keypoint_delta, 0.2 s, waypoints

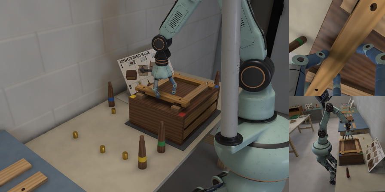R 75 546 1060, 1 100 0, 63 -1 78, 66, tips 0 -26 148, 43 23 147, -42 24 147. Base. Camera 752, -1 47 88, 100 1 0

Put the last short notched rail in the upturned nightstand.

R501505501509499510490500488t500524490i489481497m511480496 B500500500
